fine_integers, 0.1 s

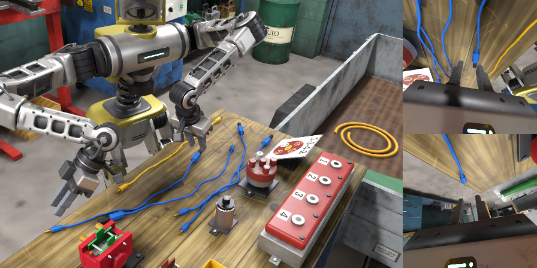R 354 -442 84, -8 -64 -76, 98 -20 7, 26. L 346 -1 77, -4 34 -94, -96 -28 -6, 31. Base. Camera 1054 -646 767, -61 56 -56, 64 76 7
35412,-44170,8363,20114,15959,-6702,2583,34555,-102,7727,-23033,17099,3485,3117,0,0,0

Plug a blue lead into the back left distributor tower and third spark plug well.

35245,-44433,7151,20083,15940,-7136,2583,33731,543,6832,-22819,15813,5649,3117,-2,-2,0
